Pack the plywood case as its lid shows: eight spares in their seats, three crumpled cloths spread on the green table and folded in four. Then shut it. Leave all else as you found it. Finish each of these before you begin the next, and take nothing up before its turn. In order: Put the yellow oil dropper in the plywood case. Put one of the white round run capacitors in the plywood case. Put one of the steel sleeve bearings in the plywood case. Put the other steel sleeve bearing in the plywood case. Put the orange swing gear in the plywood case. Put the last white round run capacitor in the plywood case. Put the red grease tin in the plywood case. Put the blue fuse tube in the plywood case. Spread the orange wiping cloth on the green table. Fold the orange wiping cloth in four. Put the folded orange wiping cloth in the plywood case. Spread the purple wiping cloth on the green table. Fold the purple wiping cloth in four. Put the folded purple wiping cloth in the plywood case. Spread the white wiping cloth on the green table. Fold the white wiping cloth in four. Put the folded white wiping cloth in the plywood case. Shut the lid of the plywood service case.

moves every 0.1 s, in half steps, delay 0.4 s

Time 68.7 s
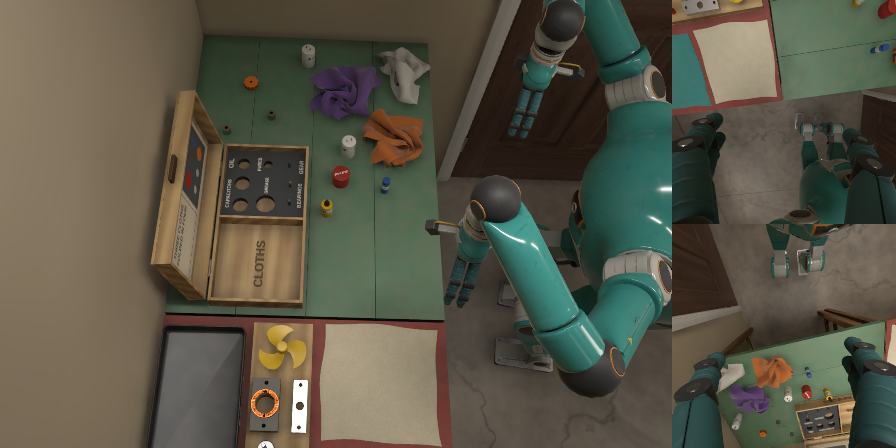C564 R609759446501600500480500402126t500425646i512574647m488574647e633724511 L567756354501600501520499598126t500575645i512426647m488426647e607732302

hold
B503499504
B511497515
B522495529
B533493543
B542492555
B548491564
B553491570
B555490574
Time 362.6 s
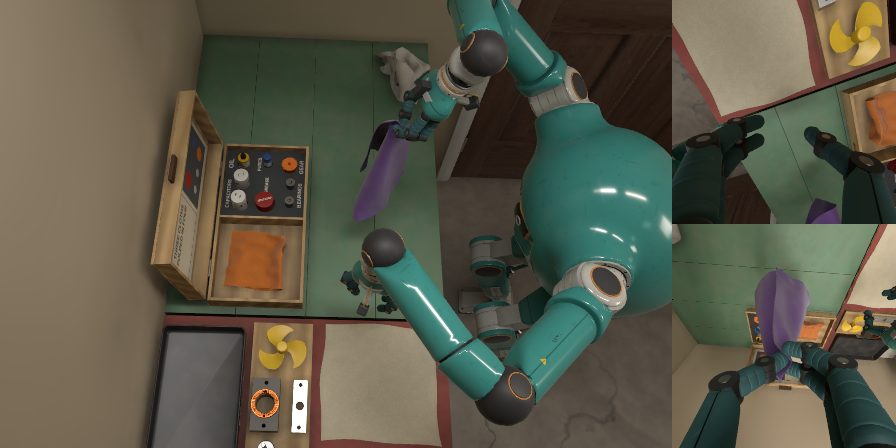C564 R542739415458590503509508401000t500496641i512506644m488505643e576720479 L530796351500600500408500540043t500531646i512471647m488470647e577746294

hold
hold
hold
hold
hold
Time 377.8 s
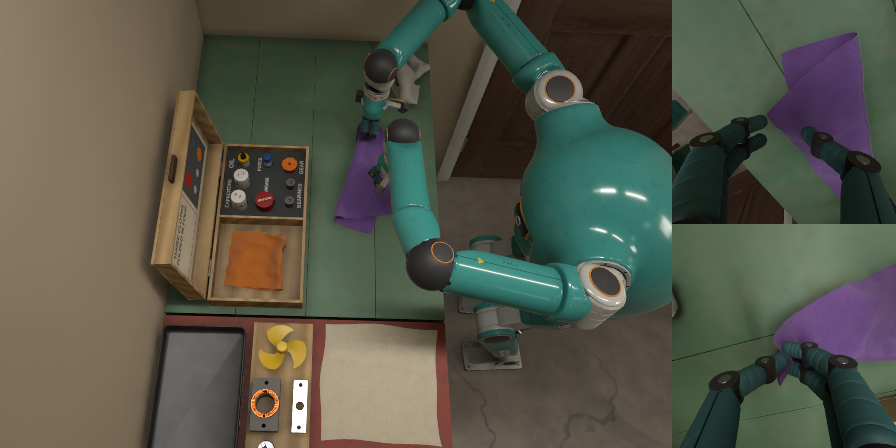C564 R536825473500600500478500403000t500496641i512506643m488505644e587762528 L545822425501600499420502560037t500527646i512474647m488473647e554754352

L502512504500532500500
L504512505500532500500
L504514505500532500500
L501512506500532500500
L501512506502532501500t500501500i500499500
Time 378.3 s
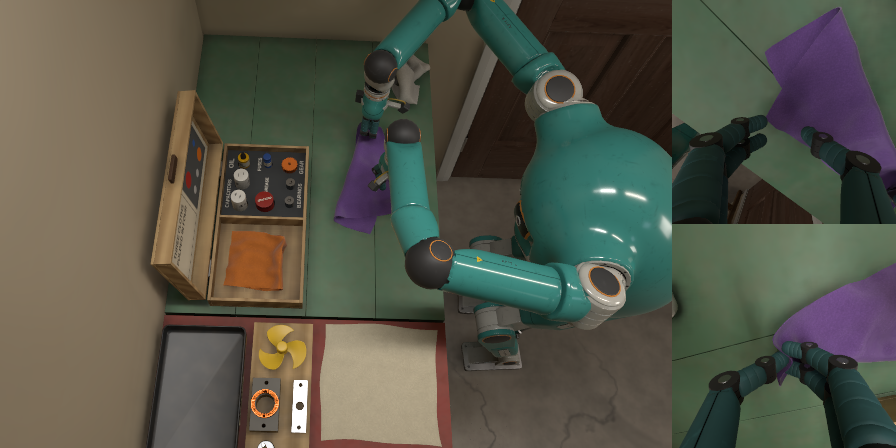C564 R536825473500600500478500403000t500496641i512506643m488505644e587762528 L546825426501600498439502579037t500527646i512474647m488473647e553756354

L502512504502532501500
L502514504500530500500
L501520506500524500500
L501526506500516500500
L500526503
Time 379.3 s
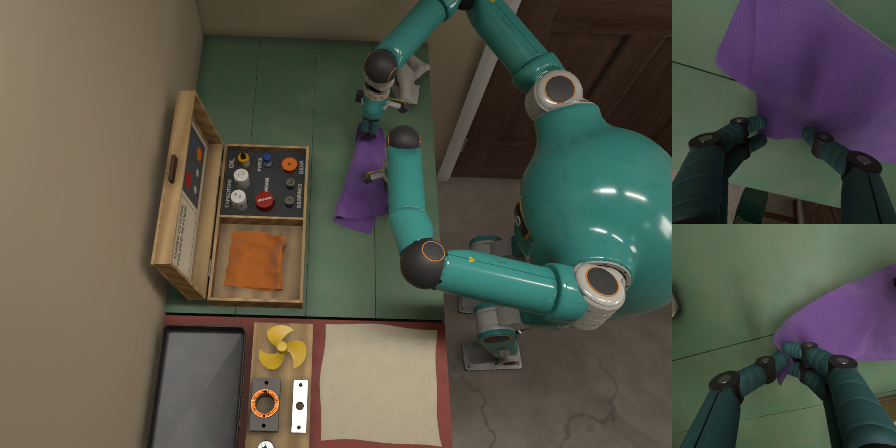C564 R536825473500600500478500403000t500496641i512506643m488505644e587762528 L547834428500600498477502597038t500528646i512473647m488473647e552763356

hold
L500502500
L500506500
L500508500
L500508500
L500508500
hold
Lm500499500
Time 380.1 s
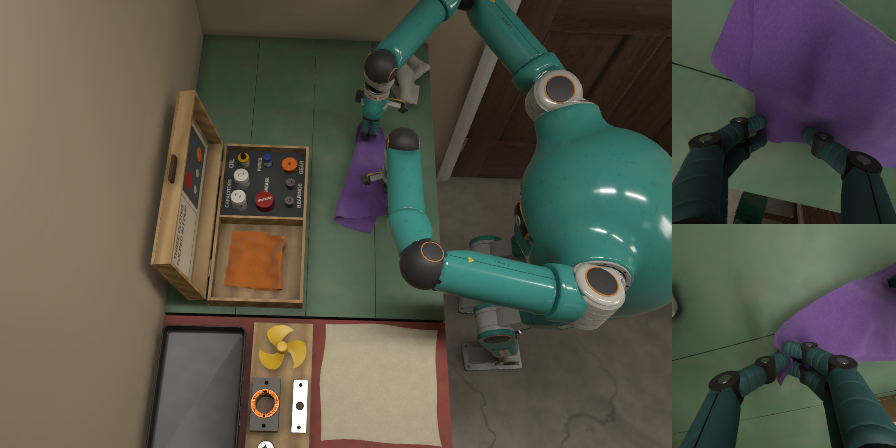C564 R536825473500600500478500403000t500496641i512506643m488505644e587762528 L547835428500600498477502597038t500528646i512473647m488473647e552764356

Lt500498500i500502500m500501500
Lt500495499i500503499m500503499
Lt500490497i500507498m500507498
Lt500487496i500510498m500511498
Lt500489497i500509498
Lt500491497i500509498m500509498
L500506500t500496500i500505500m500504500
Lt500499501i500501501m500501501
L501506498t500502502m500498502
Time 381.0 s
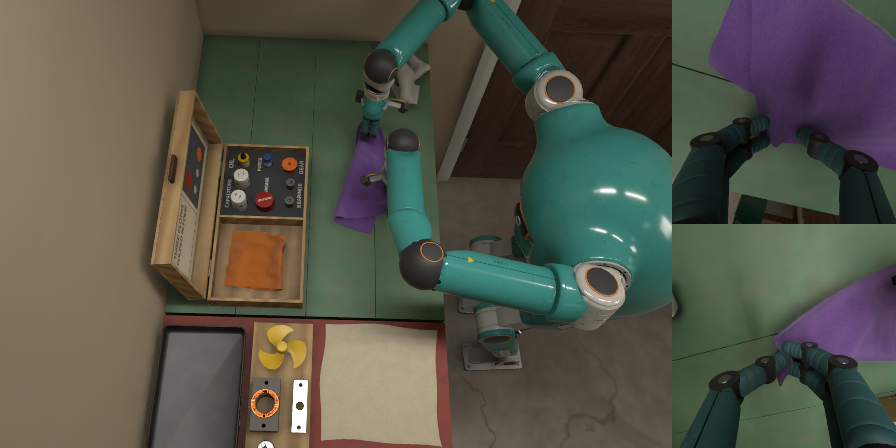C564 R536825473500600500478500403000t500496641i512506643m488505644e587762528 L547836428500600498477502597020t500518643i512480645m488481645e552764356

Lt500502502i500498502
hold
Lt500503502i500497502m500497502
Lt500506502i500495502m500495502
Lt500508502i500493502m500493502
L501508498t500508502i500493502m500492502
Lt500508502i500492502m500492502
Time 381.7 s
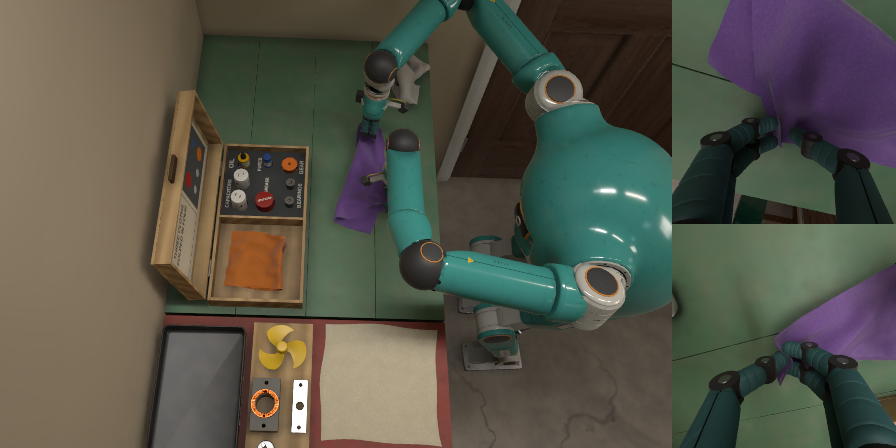C564 R536825473500600500478500403000t500496641i512506643m488505644e587762528 L547836428500600499477501597012t500515644i512486645m488486645e552764356

L500508500t500507502i500492502m500493502
Lt500507502m500493502
L501508498t500504501i500496501m500496501
Lt500498500i500502500m500501500
L501506498t500492498i500506499m500506499
Lt500486495i500510497m500510497
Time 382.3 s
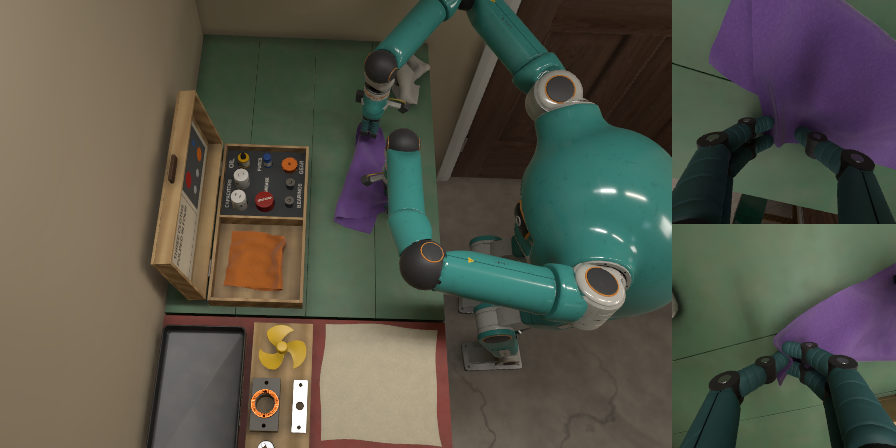C564 R536825473500600500478500403000t500496641i512506643m488505644e587762528 L547835428500600499477501597024t500521645i512480646m488480646e552764356

Lt500486495i500511497m500511497
L500506500t500488495i500510497m500510497
Lt500494498i500505499m500505499
L500506497t500498501i500501501m500500501
Lt500501502i500498502m500497502
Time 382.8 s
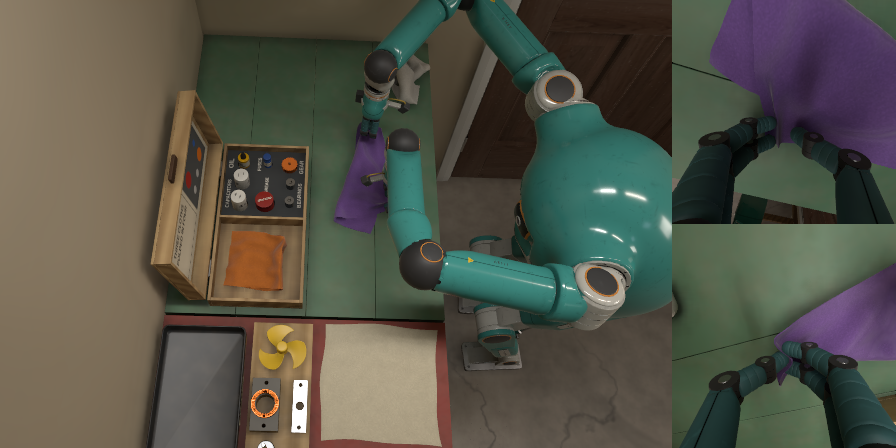C564 R536825473500600500478500403000t500496641i512506643m488505644e587762528 L547836428500600498477502597008t500512642i512487644m488487644e552764356

Lt500502502i500497502m500496502
L500508497m500497502
Lm500497502
Lt500503502i500496502m500496502
L500508497t500505502i500495502
Lt500503502i500497502m500497502
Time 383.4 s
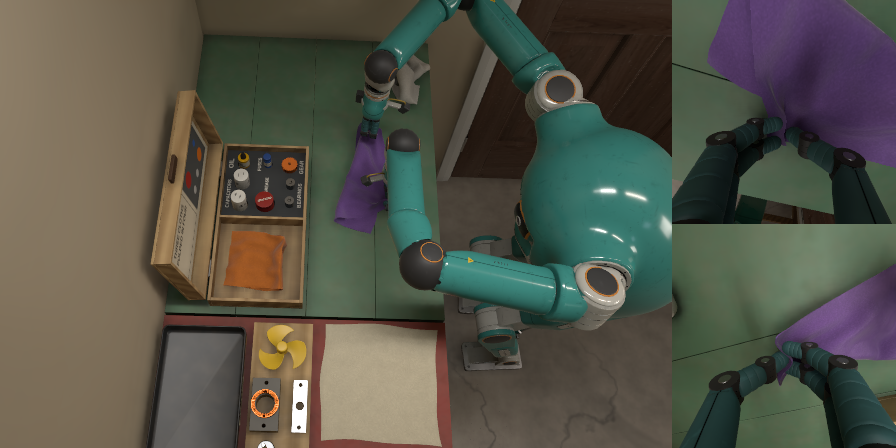C564 R536825473500600500478500403000t500496641i512506643m488505644e587762528 L547836428500600499477501597005t500512644i512490645m488490645e552764356

L500508497t500500501i500499501m500499501
Lt500494498i500503499m500503499
L501508498t500489496i500507498m500507498
L501506498t500490496
L500506497t500485493i500510496m500510496
Lt500485493i500510496m500509496
L500508497t500481490i500513494m500512495
Lt500481490i500514494m500512495
Lt500475484i500519490m500517491
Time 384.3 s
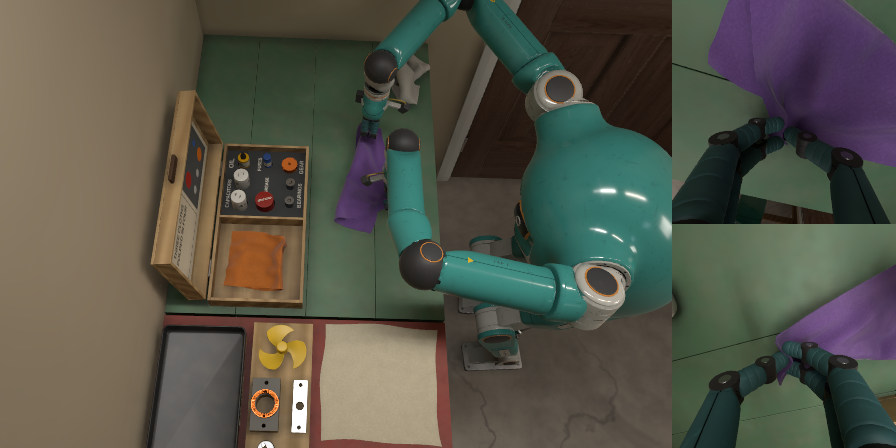C564 R536825473500600500478500403000t500496641i512506644m488505644e587762528 L547836428500600499477501597000t500508643i512493644m488495643e552764356

Lt500474483i500520490m500517491
Li500520490m500517491
hold
hold
Lm500517491
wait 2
L500496497
L498490496
L498484496t500475484
L496476495
L496470495498494499500
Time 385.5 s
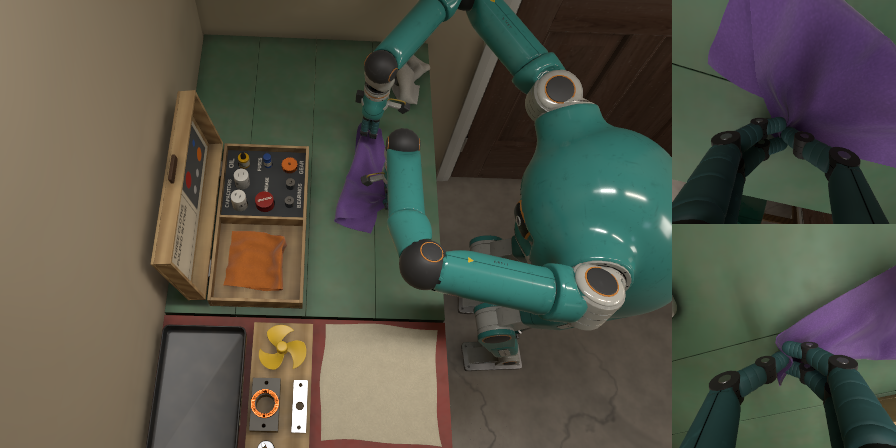C564 R536825473500600500478500403000t500496641i512506644m488505644e587762528 L547836428500600498477502597000t500506642i512495644m488497643e552764356

L495470494498490499500
L493472495500486500500i500520489
L493472495500484500500
L493472495500484500500
L496472495500486500500
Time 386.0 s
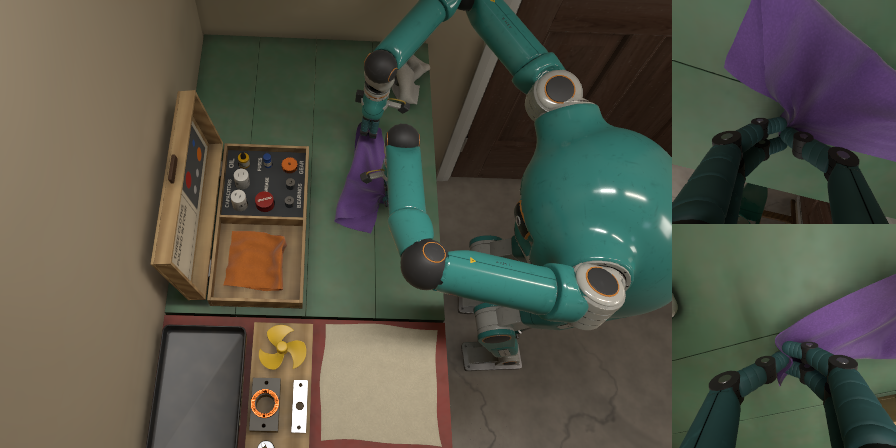C564 R536825473500600500478500403000t500496641i512506644m488505644e587762528 L546829427501600498474502596000t500505642i512495644m488497643e553761355

L496478495498488499500
L497484498500490500500m500517490
L498492499
hold
L500500500
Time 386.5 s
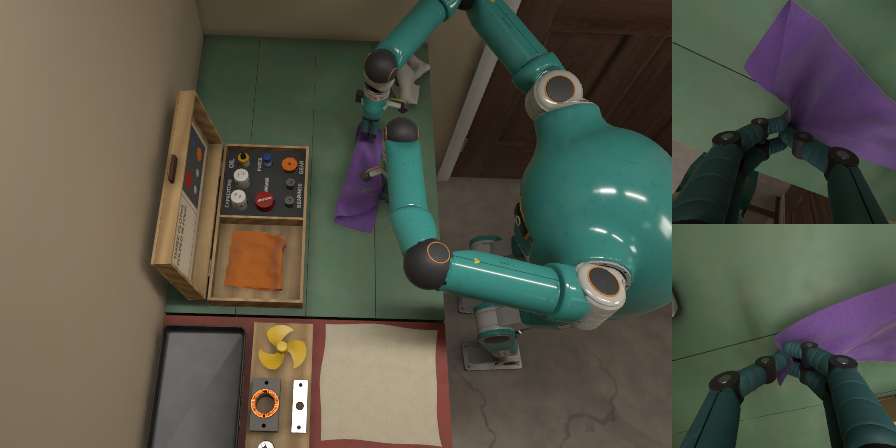C564 R536825473500600500478500403000t500496641i512506644m488505644e587762528 L544822426501600498461502592000t500505642i512495644m488497643e553757354

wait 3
R502486497500502500500 L495488497
R502470494500506500500 L489476492
R504456491500508500500 L482464487
R505450489500510500500 L479460485
R505444486500510500500 L477456484502500501500
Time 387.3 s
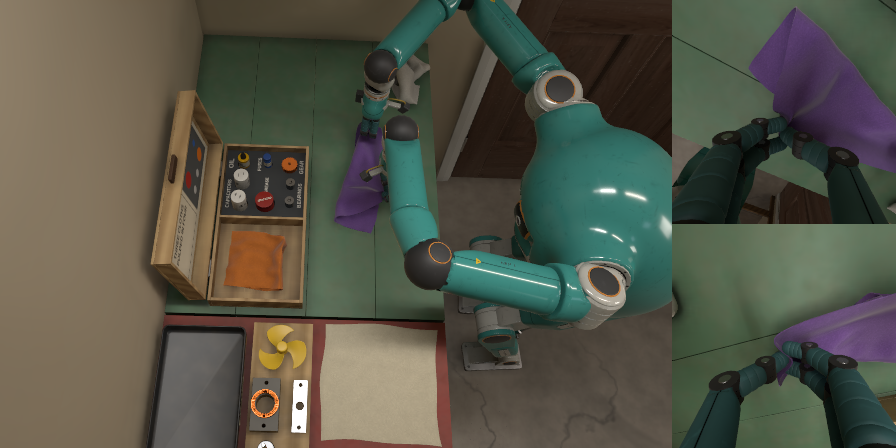C564 R536825473500600500478500403000t500496641i512506644m488505644e587761527 L544821426501600498459502591000t500505642i512495644m488497643e553756353

R502444484500510500500 L478456482
R498446482500510500500 L478454479
R497446480500510500500 L477456477
R493448478500510503500 L478456475500500503500
R488450475499508504500e485476480 L477454474500500507500
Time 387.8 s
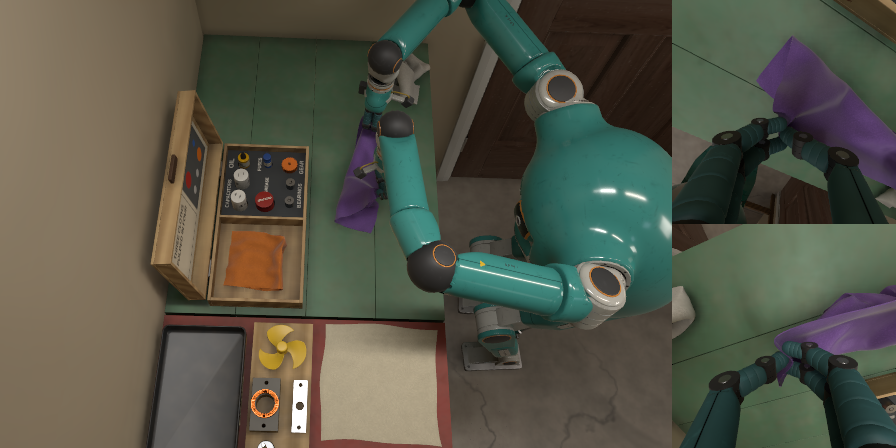C564 R537812470500600500470500405000t500496641i512506644m488505644e586758526 L539811422501600499459501591000t500505642i512495644m488497643e554752349

R485452472501506506500 L478454472500500507500
R484454471501506506500 L479456471500500507500
R482458470500506507500 L480458469500500507500
R482458470500506507500 L480456469500500507500
R480456469500506507500 L480456469498500506500
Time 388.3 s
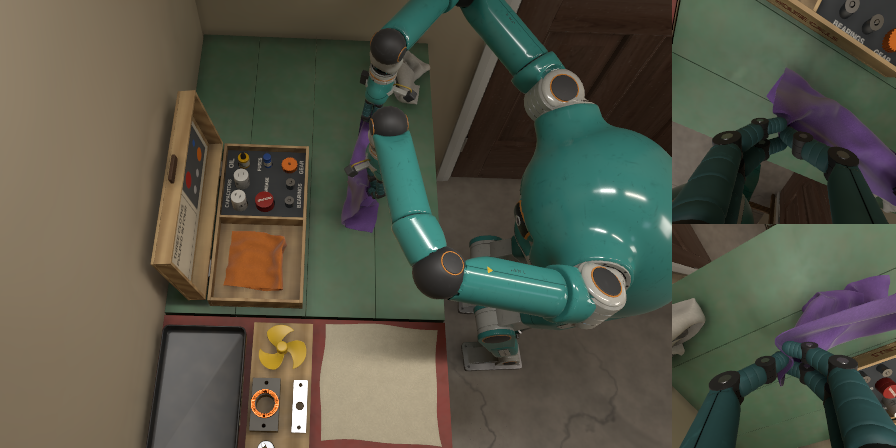C564 R536798464497600500462499407000t500496641i512506644m488505644e582752521 L533798416497600500459499591000t500505642i512495644m488497643e556746344

R480456469498508506500 L479456468501500506500
R477458469498508506500 L479458468501500506500
R477460469500506507500 L477460467500500507500e514476480
R476460468500506507500 L476460468500500507500
R473460469500506507500 L473460469500500507500
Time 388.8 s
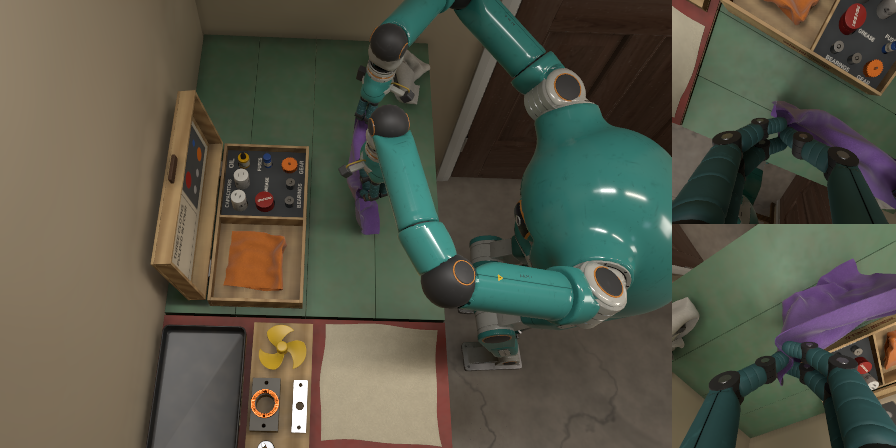C564 R531786456491600500457496410000t500496641i512506644m488505644e577748514 L528787407491600499459497591000t500505642i512495644m488497643e559741339

R470464469500506507500 L470462469499500509500
R469466471500506510500e488478465 L469464468499500509500
R467466470500504510500e490480466 L466468469499500509500
R466466469499504509500e488482462 L465468470500500510500
R465470470499504509500 L463468469500500510500
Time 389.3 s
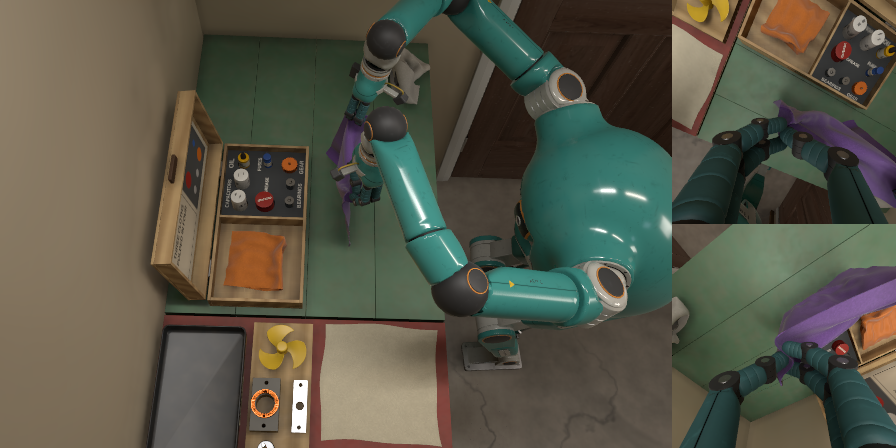C564 R524775448485599500452493413000t500496641i512506644m488505644e571744504 L521776399485599500460494591000t500504642i512495644m488497643e562736334

R465472473499506509500 L465470470501500508500
R470476476499504509500 L470476476500500507500
R478482482500502507500 L480484483
L490492493500500503500
R497498498
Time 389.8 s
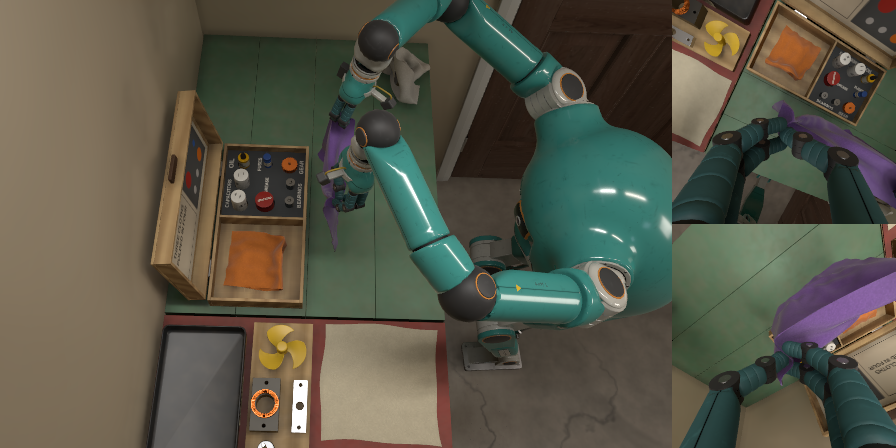C564 R515767440478597500449489415000t500496641i512506644m488504644e568739494 L511767390477597500461491591000t500504642i512495644m488497643e563734331

R500500500
L500500500
hold
hold
hold
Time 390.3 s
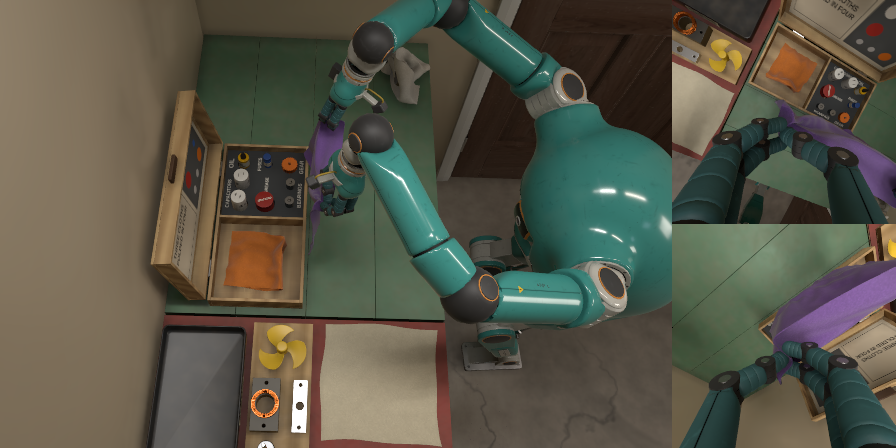C564 R511763437474597500448486416000t500496641i512506644m488504644e567738490 L508764387474597500461489591000t500504642i512495644m488497643e564734331

hold
hold
hold
hold
hold
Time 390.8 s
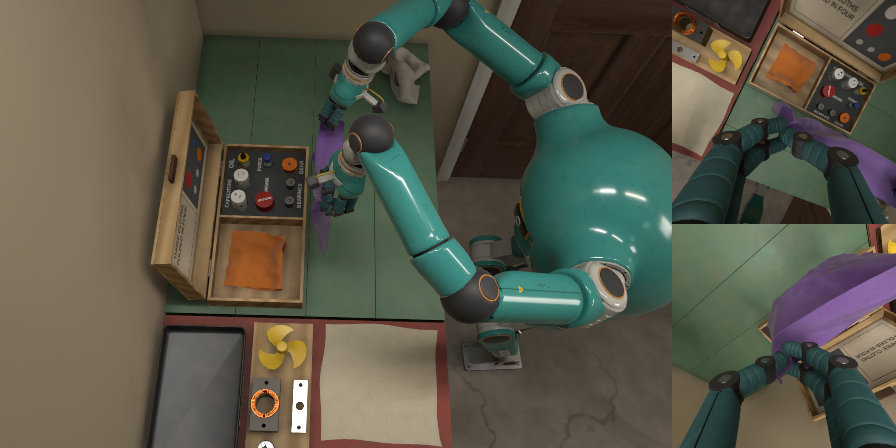C564 R511763437474597500448486416000t500496641i512506644m488504644e567738490 L508764387474597500461489591000t500504642i512495644m488497643e564734331

hold
hold
hold
hold
hold
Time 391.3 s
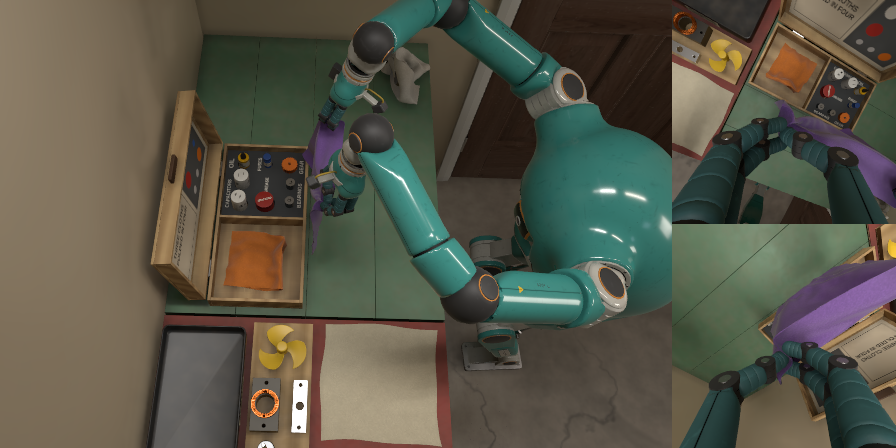C564 R511763437474597500448486416000t500496641i512506644m488504644e567738490 L508764387474597500461489591000t500504642i512495644m488497643e564734331

hold
hold
hold
hold
hold
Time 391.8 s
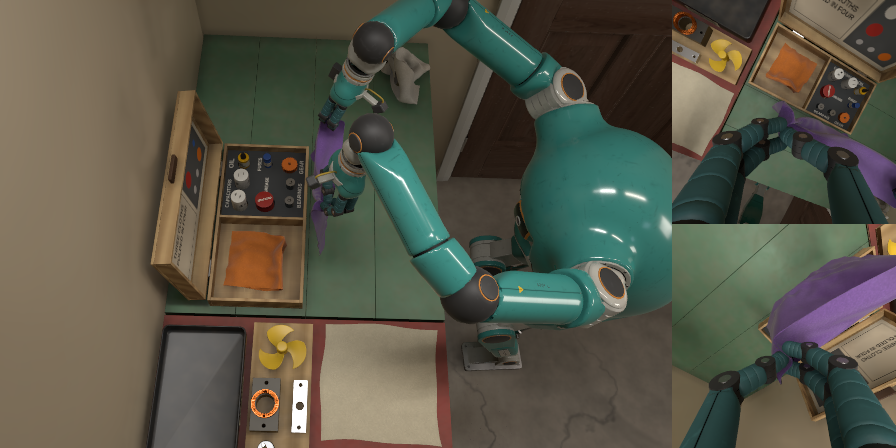C564 R511763437474597500448486416000t500496641i512506644m488504644e567738490 L508764387474597500461489591000t500504642i512495644m488497643e564734331

hold
hold
hold
hold
hold
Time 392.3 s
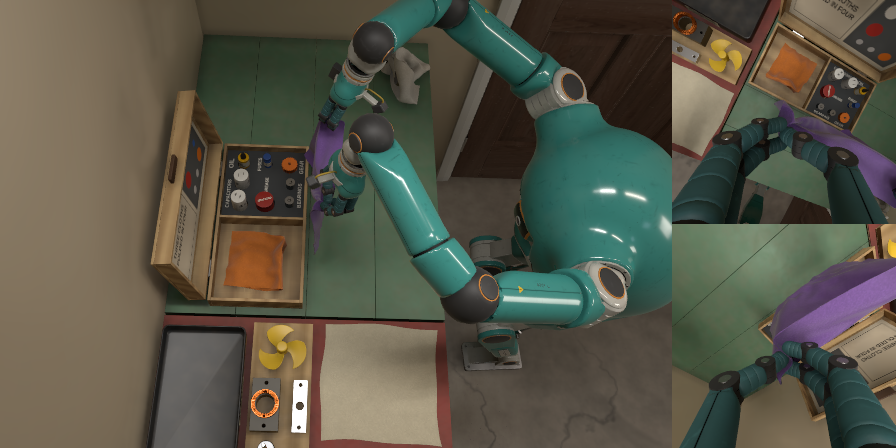C564 R511763437474597500448486416000t500496641i512506644m488504644e567738490 L508764387474597500461489591000t500504642i512495644m488497643e564734331

hold
hold
hold
hold
hold
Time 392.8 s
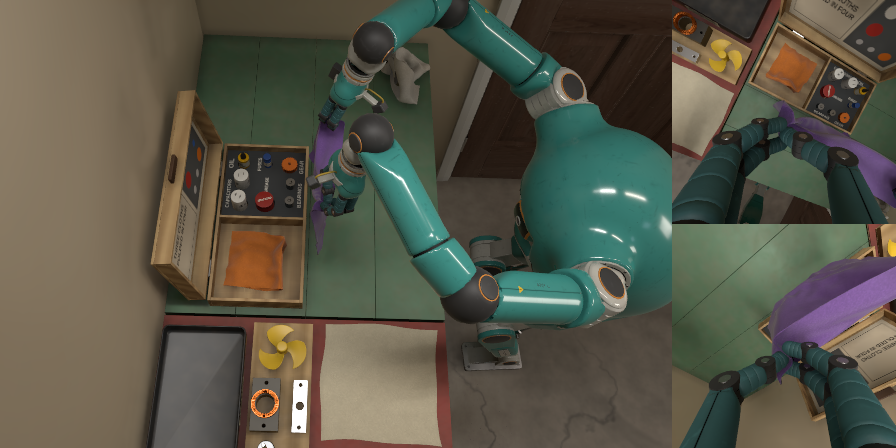C564 R511763437474597500448486416000t500496641i512506644m488504644e567738490 L508764387474597500461489591000t500504642i512495644m488497643e564734331

hold
R499502502 L498502499
R492510501 L491510499
R483522503 L482522497
R482536502501502498500 L481536499498500499500
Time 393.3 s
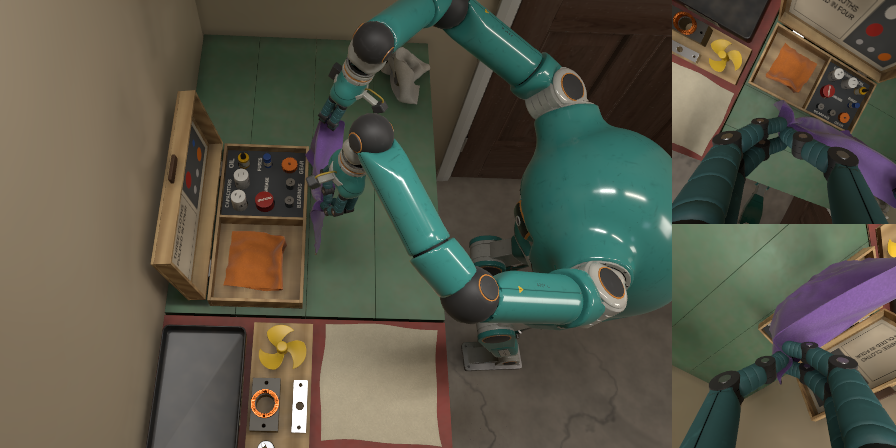C564 R511763437474597500448486416000t500496641i512506644m488504644e567738490 L508764387474597500461489591000t500504642i512495644m488497643e564734331

R486546502500502497500 L487546498500500497500
R503546502499500494500i500480490 L504546498501500496500
R523544502499500494500 L522544496500500493500
R533542501499500494500m500481490e506508523 L534542497500500493500
R536542501500500493500e507510525 L536542498499500494500
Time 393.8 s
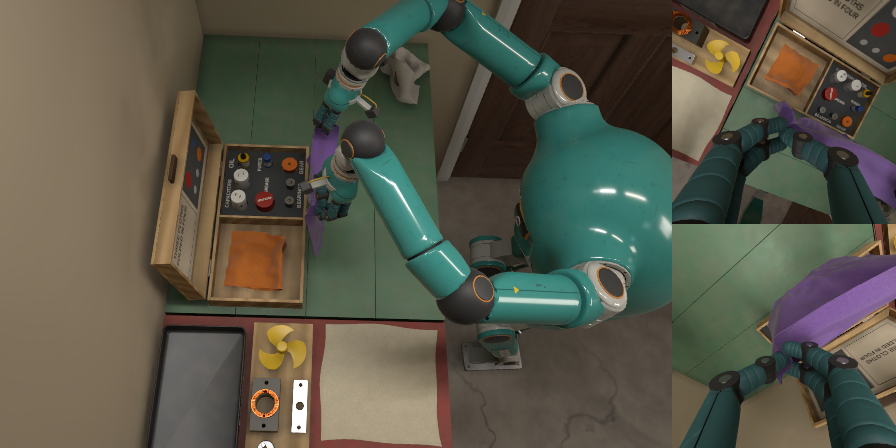C564 R507770437475597501447487416000t500496641i512506644m488504644e565741491 L504771387475597500461490591000t500504642i512495644m488497643e562737331

R537540499500500493500 L536540498499500494500
R537540499 L537540496499502494500
R537538499501500496500 L538538498499502494500
R539538500499500494500t500522485 L538536498499502494500
R539538500499500494500 L538538498501502496500
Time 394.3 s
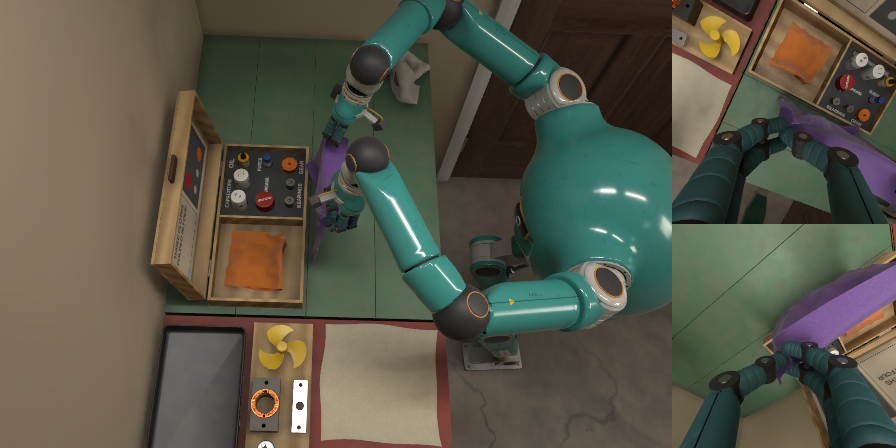C564 R516782437481598500447490416000t500496641i512506644m488504644e566745497 L512782387480598500460492591000t500504642i512495644m488497643e561742325

R537538499499500494500 L537538499501502496500
R537538499500500493500 L538538498499502494500
R537538499 L538540498500502493500e502508487
R539540500501500496500m500481489 L538540498500502493500
R539538500499500494500e507508515 L538538498
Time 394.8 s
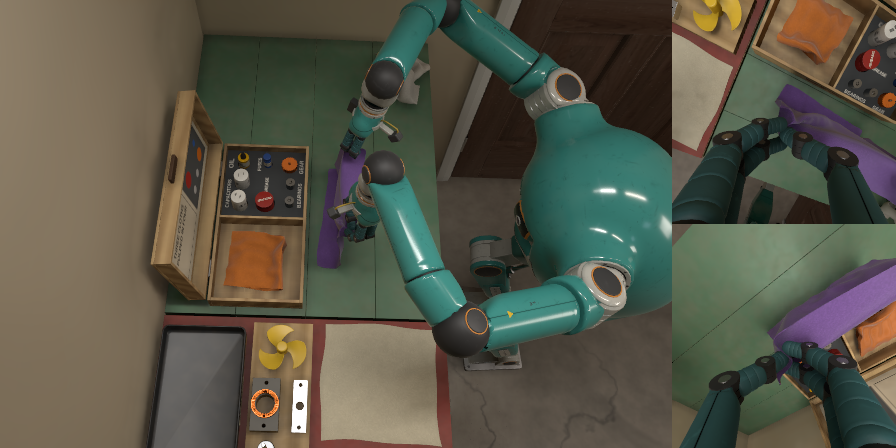C564 R526793437484599500446492416000t500496641i512506644m488504644e568749502 L523793386484599500462494592000t500504642i512495644m488497643e562745319

R537538499499500494500e505508511 L537538499499502494500
R537538499499500494500e505508511 L537538499499502494500
R539538500499498494500 L537538499499502494500
R539536500499498494500 L538538498501502496500
R540538499499500494500 L538538498501502496500
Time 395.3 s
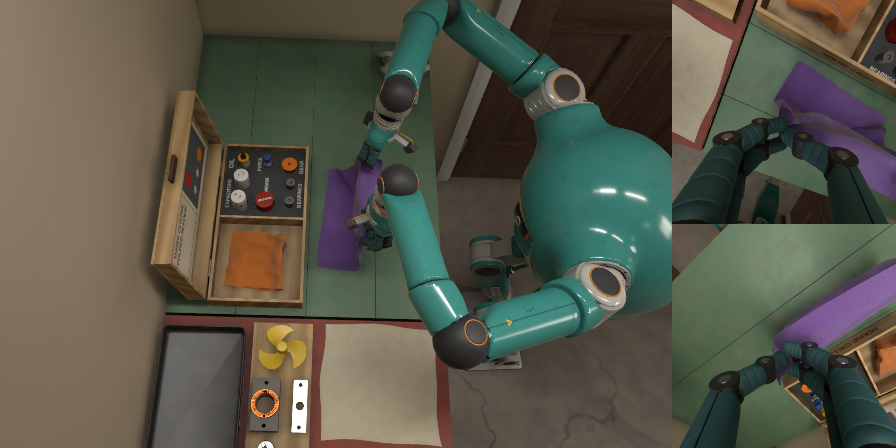C564 R536803437489599500446494416000t500496641i512506644m488504644e569752506 L533803386489599500464496593000t500504642i512495644m488497643e562748315

R540538499502500494500 L540536499499502494500
R539538500502500494500 L540536499499502494500
R537536499499500494500 L540536499500502493500
R538536498499500494500 L538538498
R540538499499500494500 L538538498499502494500
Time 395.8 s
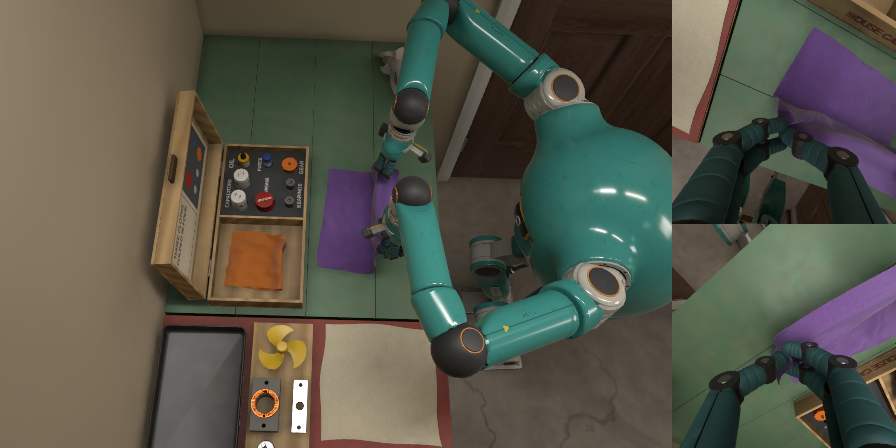C564 R547813437494600500446497416000t500496641i512506644m488504644e570756509 L544813386494600500465498594000t500504642i512495644m488497643e562752313

R540538499499500494500 L538538498499502494500e497510500
R539538500501500496500 L539538500499502494500
R537540499 L537538499501504496500
R537538499500500497500 L536538498501506498500
R530532499e499508502 L528532498
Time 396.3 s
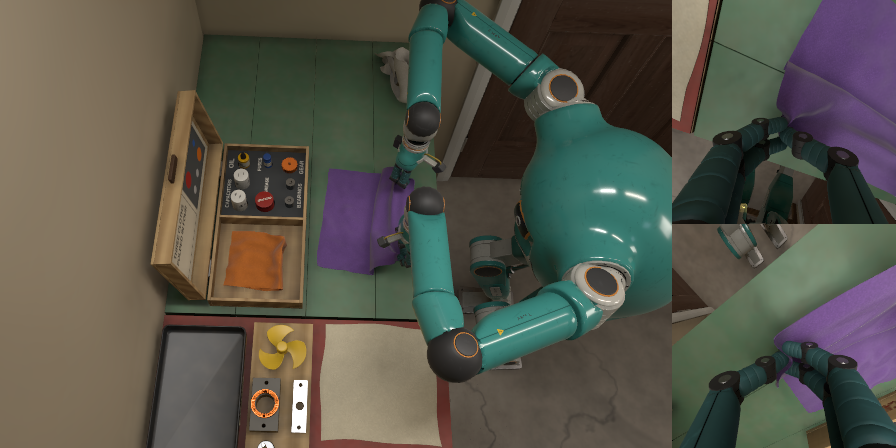C564 R558823436498600500446499416000t500496641i512506644m488504644e570760510 L554824386499600499467500594000t500504642i512495644m488497643e561756312

R520524499 L520524499500504500500
R510512500 L510512500
hold
hold
R506502502 L506502499
